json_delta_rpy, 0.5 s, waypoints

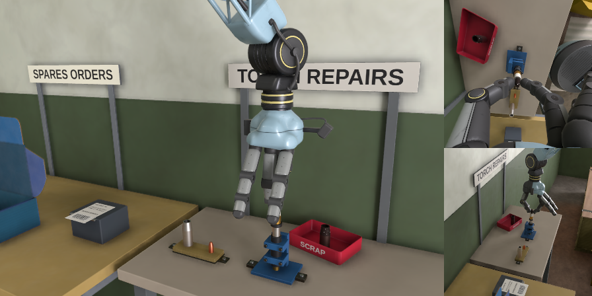R 700 194 172, 0 0 -100, -87 -50 0, 10, tips 0 -18 176, 30 125 156, 0 15 179, -30 125 157. Camera 204 -315 456, 57 79 -25, 81 -59 -3

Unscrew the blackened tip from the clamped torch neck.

{"arm": {"position": {"x": 0.1, "y": -0.1, "z": -0.4}, "rotation": {"roll": 0.1, "pitch": 0.0, "yaw": 18.2}, "grip": 0.00, "thumb": {"thumb_x": 0.0, "thumb_y": 14.4, "thumb_z": -6.4}, "index": {"index_x": 0.0, "index_y": -7.7, "index_z": 6.6}, "middle": {"middle_x": 0.0, "middle_y": -22.5, "middle_z": -10.5}, "ring": {"ring_x": 0.0, "ring_y": -7.5, "ring_z": 6.4}}}
